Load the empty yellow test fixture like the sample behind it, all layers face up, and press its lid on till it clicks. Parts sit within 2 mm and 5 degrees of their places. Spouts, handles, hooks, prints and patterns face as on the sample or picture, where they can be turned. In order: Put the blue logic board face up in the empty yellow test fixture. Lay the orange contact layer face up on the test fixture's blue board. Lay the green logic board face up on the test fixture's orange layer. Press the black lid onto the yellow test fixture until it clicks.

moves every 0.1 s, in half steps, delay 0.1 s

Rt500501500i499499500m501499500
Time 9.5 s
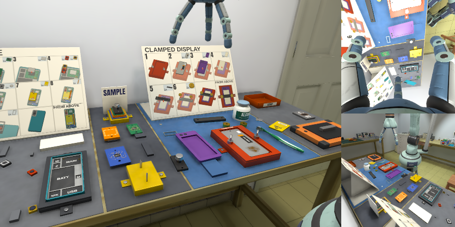C524 R523521411500600499469499405142t500418647i571541647m429541647e566447336

Rt500499499i496498501m504498501
Ri483490505m517490505
Rt500500499i483490505m517490505
Rt500502500i483490504m517490504
Rt500503500i486492502m514492502
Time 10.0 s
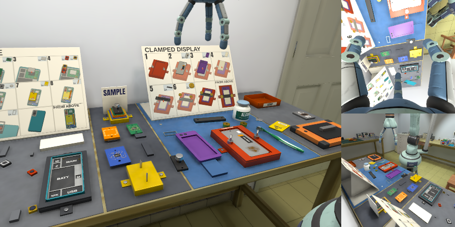C524 R523521411500600499469499405125t500418646i556532651m444532651e566447336

Rt500504500i489494500m511494500
Rt500505501i491495500m509495500
Rt500507501i493496499m507496499
Rt500510501i494496499m506496499
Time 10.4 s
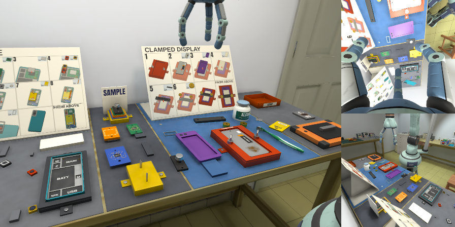C524 R523521411500600499469499405102t500423646i544525652m456525652e566447336

Rt500510500i495497498m505497498
Rt500509500i495497498m505497498
Ri495498498m505498498
Ri495497498m505497498
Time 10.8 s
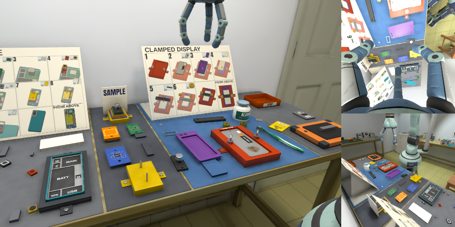C524 R523521411500600499469499405084t500435647i537521650m463521650e566447336

R491512496500502500500i495497498m505497498
R473528490500506500500i496498498m504498498
R453550482500514500500
R438568476500524500500
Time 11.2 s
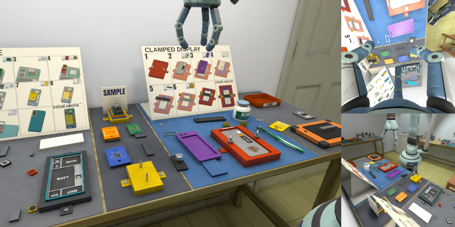C524 R520525410500600499466500406075t500436647i532518647m468518647e565447337

R429576471500530500500
R426578469500532503500
R427578470500532503500
R427580470502532501500
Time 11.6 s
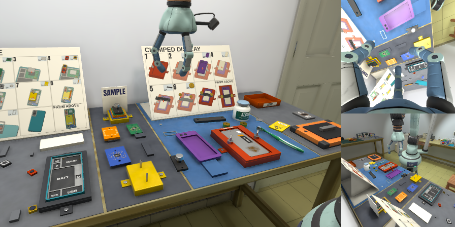C524 R504541403500600500446500416074t500436647i531518647m469518647e559450340

R427578470500532500500
R427578470499534502500
R427578470500532503500
R428578469500532503500
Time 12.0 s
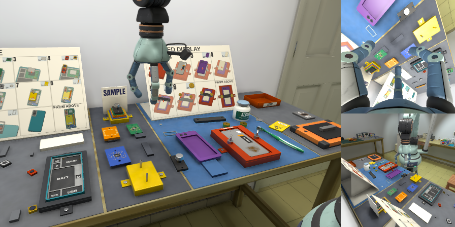C524 R488559397501600500427501432074t500436647i531518647m469518647e548456345

R430578470500532503500
R429582471499532502500
R433584472499528502500
R436586475500520503500
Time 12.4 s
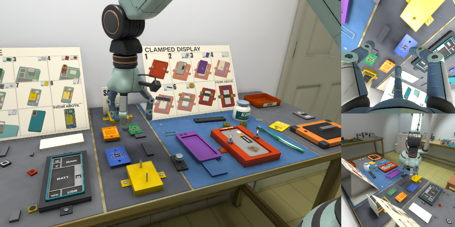C524 R473577390501600500413500451074t500436647i531518647m469518647e535465348

R448576479502510501500
R464558485
R479534492
hold
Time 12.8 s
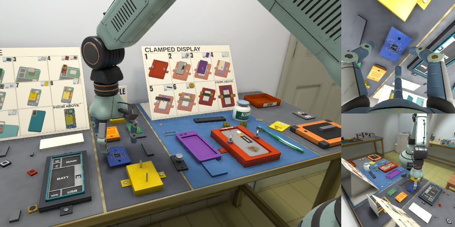C524 R463591386501600500410501457074t500436647i531518647m469518647e524476350

hold
hold
hold
R497510498499500502500t500498500
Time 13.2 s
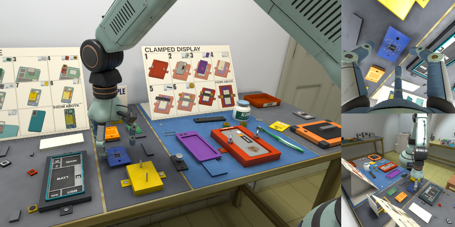C524 R463592386500600500410500457074t500436647i531518647m469518647e523477351

R495520496499502502500
R497524498
R500522500
R500520500
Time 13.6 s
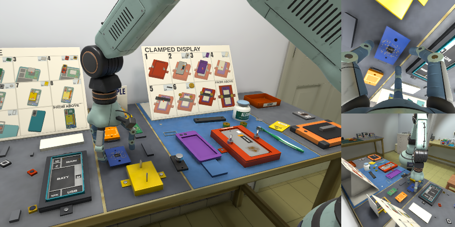C524 R462596385500600500409500458075t500435647i531518647m469518647e522479351

R500516500
R500512500
R500510500
hold
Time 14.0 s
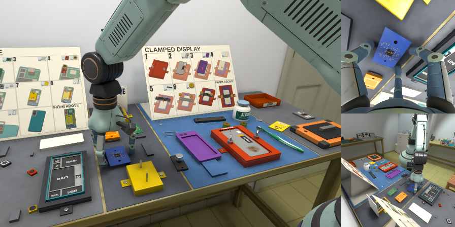C524 R462599385500600500409500458075t500435647i531518647m469518647e521481352

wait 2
Rt500506501i498498500m503498500
hold
Rt500506501i498498500
Rt500505501i497499500m503498500
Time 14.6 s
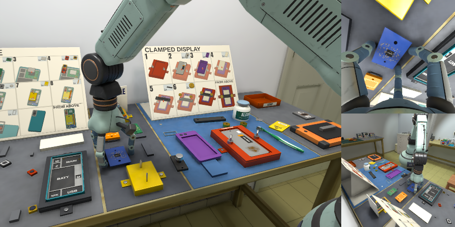C524 R462600385500600500409500458070t500439648i530517647m471517647e521481352

Rt500504500i497499500
hold
hold
Rt500502499m501499499
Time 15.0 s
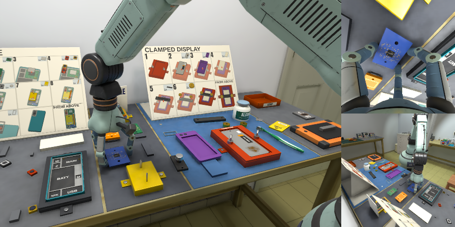C524 R462600385500600500409500458063t500443648i527516647m473516647e521481352

Rt500503499
Ri499499499
Rt500506500i499498499
Rt500507500i499497499m501498500
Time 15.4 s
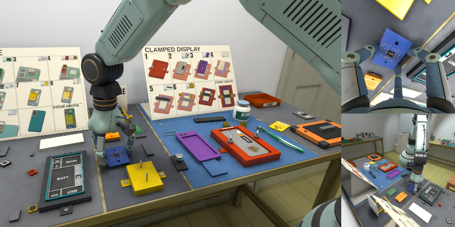C524 R462600385500600500409500458062t500444647i527516647m474516646e521481352

R500496500m501497500
R500478500i499496500
R503458500500508500500t500507500
R505448496500538500500
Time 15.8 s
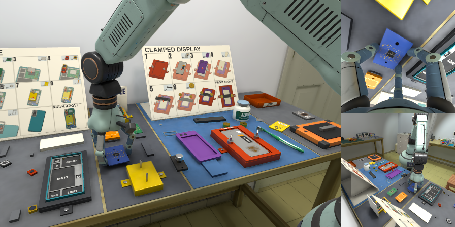C524 R462598385500600500409500458062t500446647i526516647m474516647e521480351

R509450494500568500500
R516460489499584502500
R522472484499588502500
R530484480498590499500
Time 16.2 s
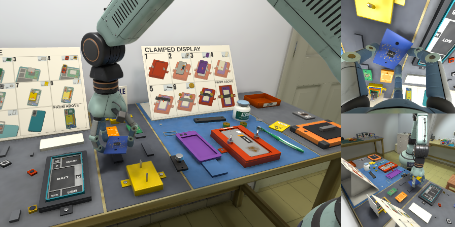C524 R464588384499600500400499500061t500446647i527516647m474516647e526473349

R532492477498592499500
R532498477500592500500
R535500477500590500500
R535500477497590500500
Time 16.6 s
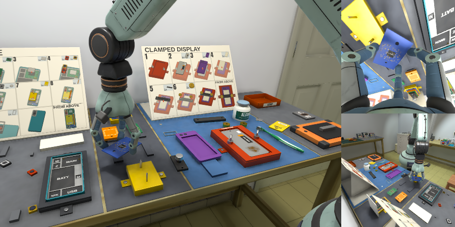C524 R471585379500600501422499563061t500446647i527516647m474516647e531468345

R532500477497590500500
R532500477498590499500
R534500475500592500500
R535500477500590500500
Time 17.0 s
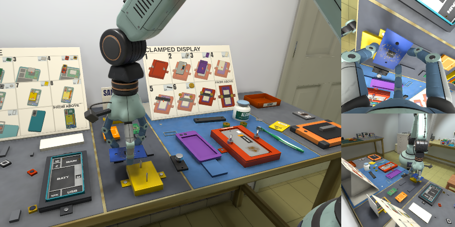C524 R478585374500600500479500598061t500446647i527516647m474516647e535464343

R535500477500590500500
R534502475498590499500
R532504477498590499500
R534504478500590500500
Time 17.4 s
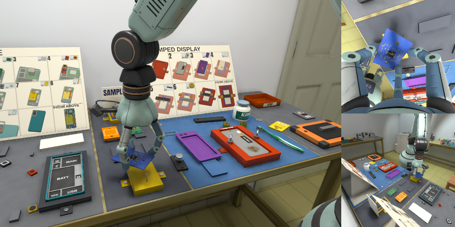C524 R486585369500600501545499589061t500446647i527516647m474516647e539460340

R535504477500588500500
R536504475499568502500
R535504477500544500500
R522504484498522499500
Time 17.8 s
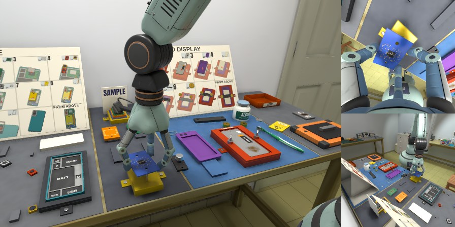C524 R493586364500600500588500547061t500446647i527516647m474516647e543457337

R506502495498508499500
R500500500
hold
R499500502
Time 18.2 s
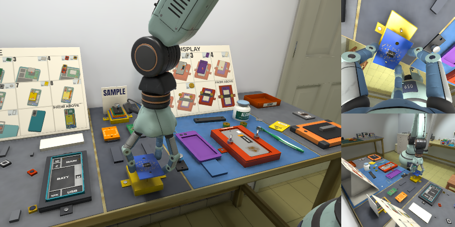C524 R496587362501600500593499538061t500446647i527516647m474516647e544456337

R494504511
R491510518503500500500
R489512522
R490510520
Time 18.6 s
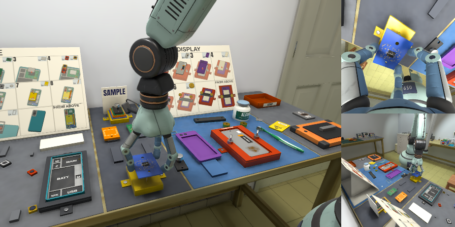C524 R495588364501600501592499538061t500446647i527516647m474516647e543457338

R493508512
R498506503
R500506500
R501508498
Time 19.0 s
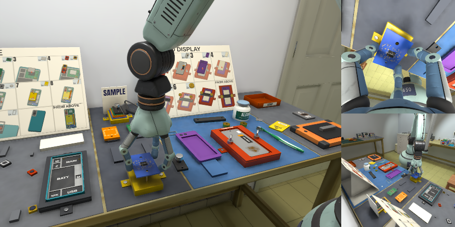C524 R494590367501600501592499538061t500446647i527516647m474516647e541459339

R500508500
R500508500
R500510500
R500512500
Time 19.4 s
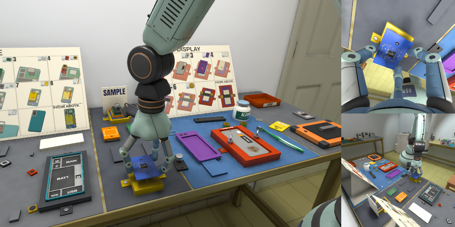C524 R494592367501600501592498538061t500446647i527516647m474516647e540459340

R500516500
R500518500
R500512500
R500504500
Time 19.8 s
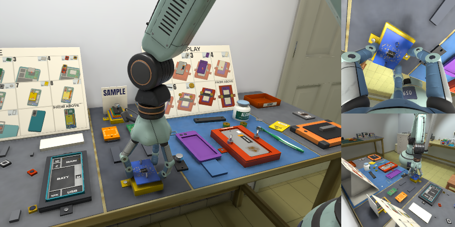C524 R494595367501600501592498538061t500446647i527516647m474516647e538461341

hold
hold
Rt500495500i502501500m498501500
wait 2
Rt500495500i502501500m498501500
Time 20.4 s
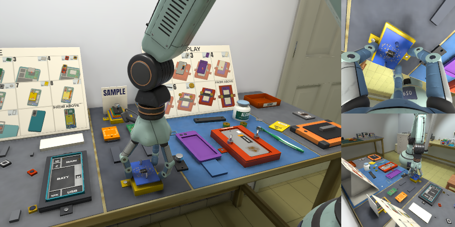C524 R494595367501600501592498538064t500443647i527516647m473516647e537461341

Rt500495499m497501500
Ri502501500m497502501
Rt500497500i502501500m497502501
Rt500499500i503502500m497502501
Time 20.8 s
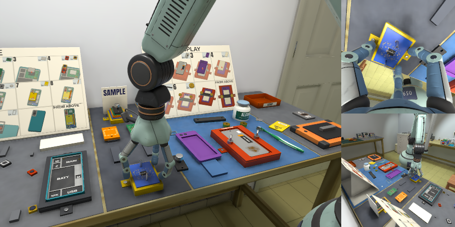C524 R494595367501600501592498538070t500437647i529517647m472517646e537461341

Rm497503501
Rt500499500
hold
Rm497503500
R500498500
R500480500
R498458503m498500500
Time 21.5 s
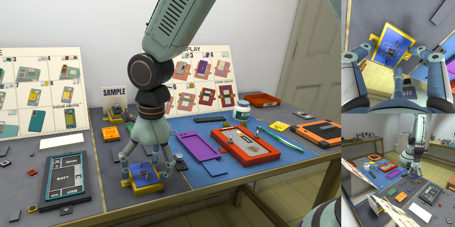C524 R494594367501600501592498538077t500435647i532519647m469520647e538461341

R487446520t500501500m499499500
R473446542i501500500
R459468564m500499500
R447492580t500501500
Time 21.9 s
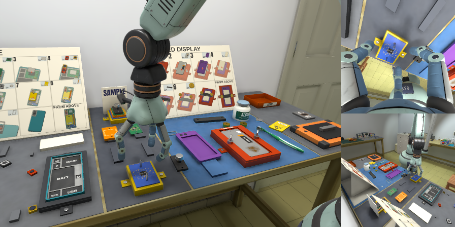C524 R490583373501600501592499538077t500436647i532519647m467519647e542458340

R443502585
R443504585
R445504586500500503500
R445504586
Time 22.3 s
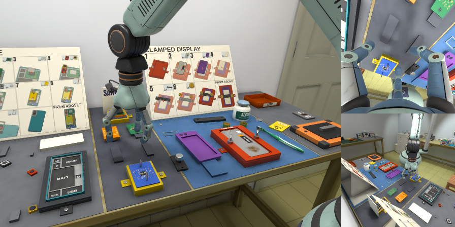C524 R478584391501600500592499538077t500436647i532519647m468519647e534467349

R442502587
R443506585
R446514582
R451524575
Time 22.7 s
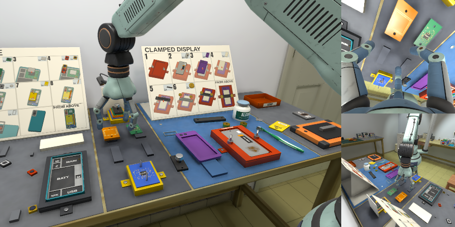C524 R465585410501600500592499538076t500436647i532519647m468519647e526480360

R462530557
R476530535
R488518516
hold
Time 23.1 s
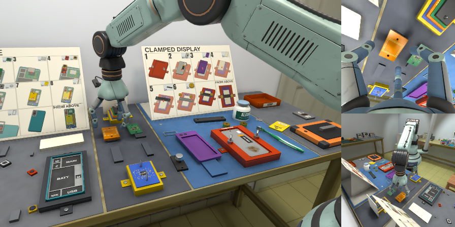C524 R458591421501600500592499538076t500436647i532519647m468519647e521496368

hold
hold
R502510497
R505518494499500502500
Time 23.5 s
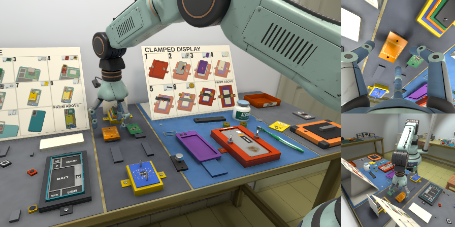C524 R458592421500600501592500538076t500436647i532519647m468519647e520497368

R504522495
R503520500
R500520500
R500518500
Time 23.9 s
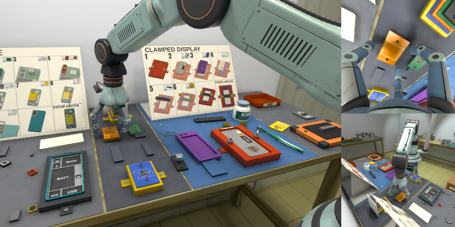C524 R459596420500600500592500538076t500436647i532519647m468519647e520497369

R500514500
R500510500
hold
hold
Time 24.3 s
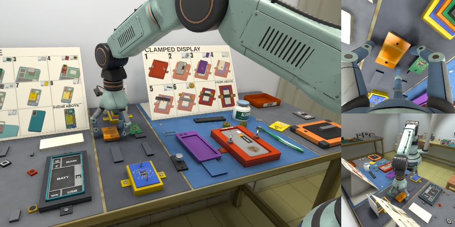C524 R459599420500600500592500538076t500436647i532519647m468519647e520499369

hold
Rt500508501i497498500m503498500
hold
Rt500508501i497498500
Rt500508500i497498500m503498500
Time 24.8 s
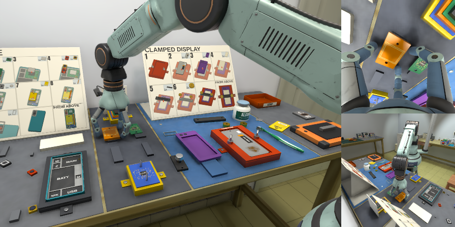C524 R459599420500600500592500538069t500443648i530517647m470518647e520499369

Rt500508500i497498500m503498500
Rt500508500i497498500m503498500
Rt500507500
Rt500506499
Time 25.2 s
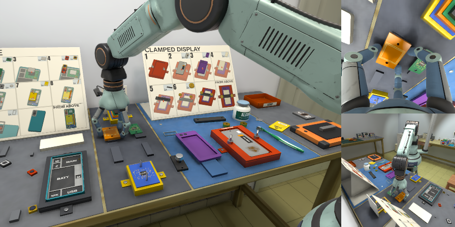C524 R459599420500600500592500538058t500451648i527516647m473516647e520499369

Rt500506499i498499499m502499500
Rt500507499i498498499m503498500
Rt500509499i498497499m503496499
Ri498495499m503495499
R500496500i497494499m502494499
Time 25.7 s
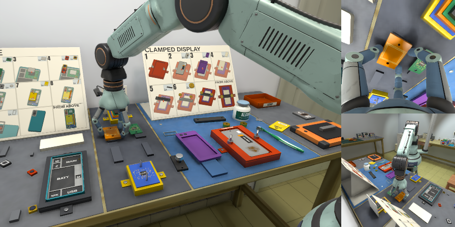C524 R459599420500600500592500538056t500455647i527517647m474517647e520499369

R500480500
R501458498500498500500
R505444494500482500500
R508440483500460500500
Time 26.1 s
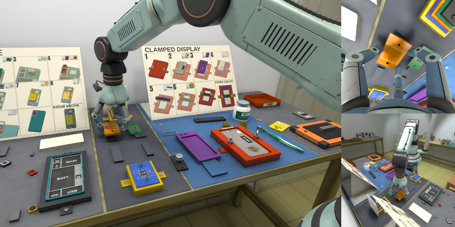C524 R459593420500600500592500540056t500455647i526516647m473516647e520497368

R514454468500438500500
R520474457501424498500
R523490452501416498500
R523498450500414500500
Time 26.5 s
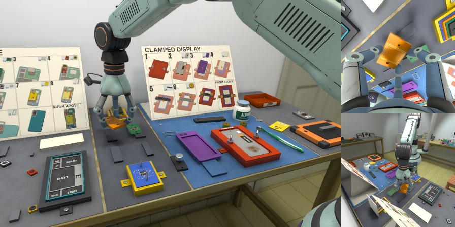C524 R462584412499600500562500579056t500455647i526516647m473516647e524486363

R523500450500414500500
R524500448500414500500
R523500450500416497500
R523500450500414497500
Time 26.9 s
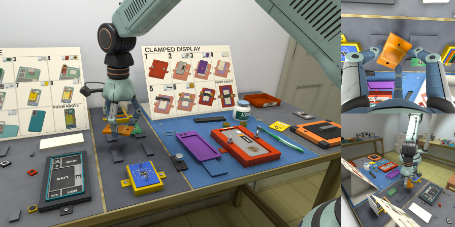C524 R468584401499600500502500600056t500455647i526516647m473516647e527477357

R524500448498414499500
R523498450500414500500
R525500451500414500500
R525500451501414498500
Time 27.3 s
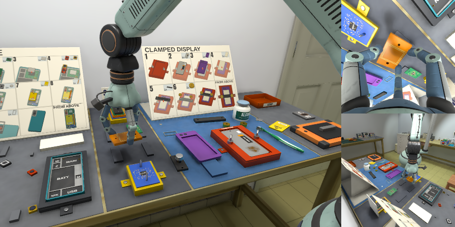C524 R473584390499600500442500581056t500455647i526516647m473516647e531470351

R524500448501414498500
R524500448498414499500
R523502450498416499500
R523504450501414498500
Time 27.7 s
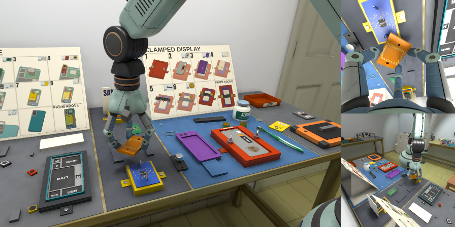C524 R478584379500600500405500530056t500455647i526516647m473516647e534465346

R525508446501414498500
R525510446498420499500
R522510451498444499500
R519510459500470500500
